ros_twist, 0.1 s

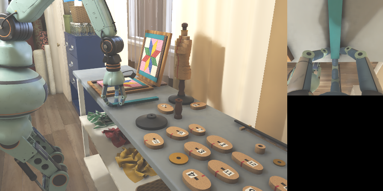R 330 -305 17, 0 0 -100, -51 -86 0, 24, tips 0 -21 146, 18 10 146, -17 10 145. Base. Camera 22 -1235 394, 41 85 -33, 90 -43 -1

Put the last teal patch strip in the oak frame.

twist: {linear: {x: 0.000, y: 0.000, z: 0.077}, angular: {x: 0.00, y: 0.00, z: 0.00}}
gripper: {position: 0.009}
thumb: {thumb_x: 0.000, thumb_y: 0.000, thumb_z: 0.000}
index: {index_x: -0.013, index_y: -0.006, index_z: 0.002}
middle: {middle_x: 0.016, middle_y: -0.008, middle_z: 0.000}
cmd_vel: {linear: {x: 0.000, y: 0.000}, angular: {z: 0.00}}
